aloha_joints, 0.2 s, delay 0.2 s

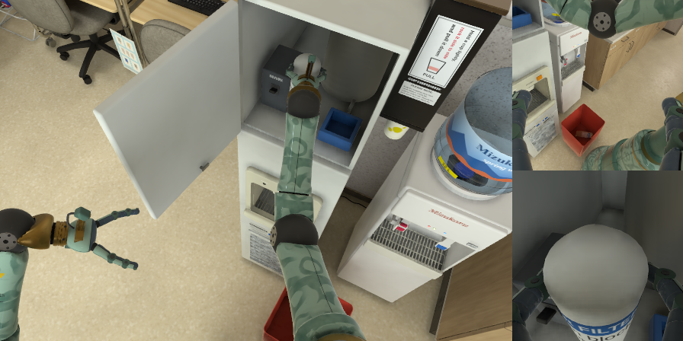R joints 57 6 22 63 -19 -47 93, 624 -374 1388, 84 -43 -34, -46 -89 0, 55, tips 0 -34 96, 0 32 97. L joints 42 38 -21 113 -65 86 -125, 325 59 1421, -19 -90 -40, -98 16 11, 83, tips 0 50 96, 0 -49 97. Torso joints 719. Camera 61 -53 2021, 47 -17 -87, -31 -95 2
[0.727, 0.655, -0.358, 1.968, -1.142, 1.496, -2.180, 1.00, 0.000, 0.050, 0.096, 0.000, -0.049, 0.097, 0.987, 0.110, 0.378, 1.092, -0.335, -0.815, 1.618, 0.66, 0.000, -0.034, 0.096, 0.000, 0.032, 0.097, 0.719]

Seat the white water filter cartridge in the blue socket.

[0.727, 0.655, -0.358, 1.968, -1.142, 1.496, -2.180, 1.00, 0.000, 0.050, 0.096, 0.000, -0.049, 0.097, 0.986, 0.132, 0.386, 1.224, -0.461, -0.955, 1.708, 0.48, 0.000, -0.007, 0.091, 0.000, -0.005, 0.084, 0.719]
